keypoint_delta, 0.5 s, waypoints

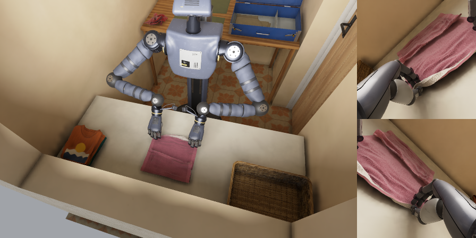R -177 1094 632, -2 99 -10, -18 -10 -98, 1, tips 16 42 122, 21 57 124, 4 60 124, -13 56 122, -28 58 109. L 22 1094 578, -4 99 -9, 38 10 92, 3, tips 17 -42 122, 21 -59 125, 4 -59 124, -13 -56 122, -27 -59 110. Base. Camera 1110, -5 82 56, 100 6 0

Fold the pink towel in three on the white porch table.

R497469488499499502500501510t500508497i500496499m500496499r500499500l500499500 L495468488503500502506502510t499491497i499508497m500503499r500501500l500501500 B500500500
